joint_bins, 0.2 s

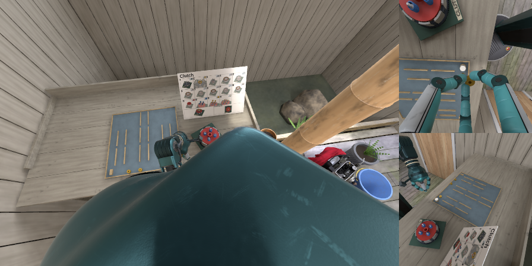R joints 35 -8 130 -22 -89 -150, 290 -197 182, 0 0 -100, -33 94 0, 12, tips 0 -6 151, 16 9 152, -16 9 152. Torso joints 830. Base. Head -53 63. Camera 68 -51 885, 28 -36 -89, -79 -61 0

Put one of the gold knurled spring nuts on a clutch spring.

128 128 128 128 128 128 0 128 128 128 128 128 128 128 128 128 128 126 128 111 128 128
